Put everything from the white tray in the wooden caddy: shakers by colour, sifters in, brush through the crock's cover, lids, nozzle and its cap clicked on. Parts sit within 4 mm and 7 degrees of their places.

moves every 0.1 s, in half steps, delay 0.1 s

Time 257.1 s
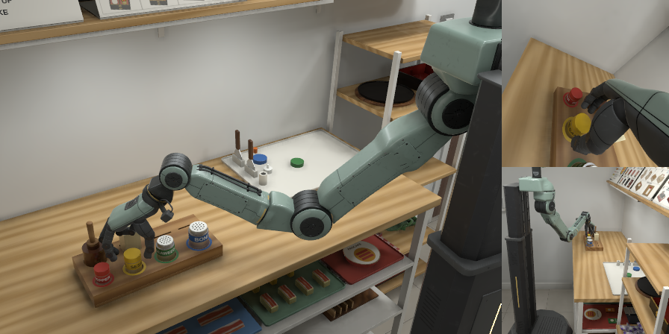C530 R423705495499600501400499498064t520514649i531597650m508597650r487548579e535678500

R512456509500506500500
R533450525500512500500
R553458543500518500500
R569472557499518498500
R578488565499518498500
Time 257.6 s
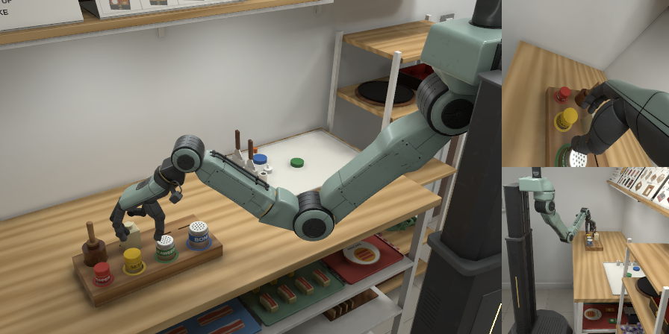C530 R432694502498600501400498509064t520515649i531597650m508597650r487548579e536679501

R579498567501518497500
R580504569501518497500
R579506570501516497500
R578508572501516497500
R576510573501516497500
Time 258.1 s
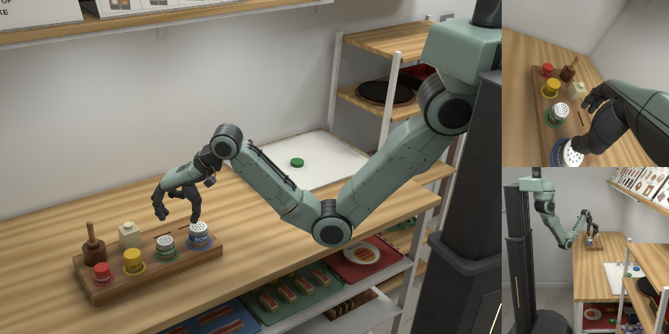C530 R453693521498600501403498525064t520515649i531597650m508597650r487548579e550689507

R573508576501516497500
R571508577501516497500
R567508579499516498500
R567508581499516498500
R566508584501516497500
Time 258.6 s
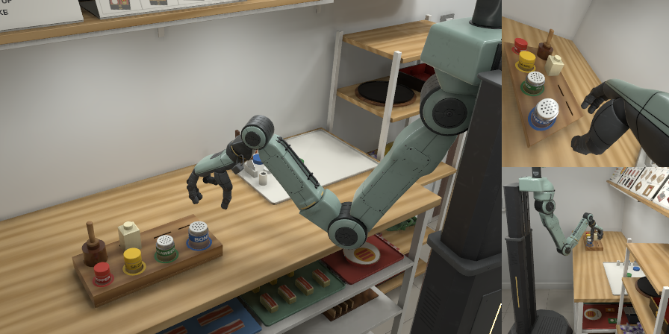C530 R473695542498600500408498539064t520515649i531597650m508597650r487548579e563695513

R562508584501516497500
R559506584501516497500
R557506585502516499500
R556506587502516499500
R556506587502516499500
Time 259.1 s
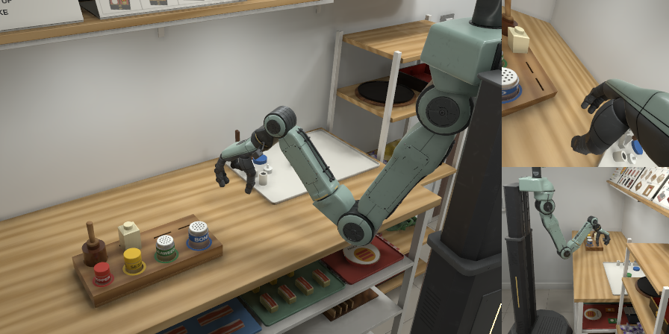C530 R489697566499600501415499553064t520515649i531597650m508597650r487548579e571697519

R555506586500516500500
R555508586500516500500
R556506587502516499500
R555506586502516499500
R555506586502516499500
